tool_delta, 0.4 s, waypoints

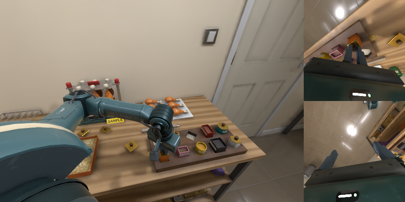R 499 193 -65, 0 100 0, -83 0 56, 110. L 51 442 290, 10 98 14, -82 1 57, 14. Base. Head 34 34. Camera 524, 0 57 82, 100 0 0

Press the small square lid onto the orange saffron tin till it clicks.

R500500500 L501500507499501500515 B500500500
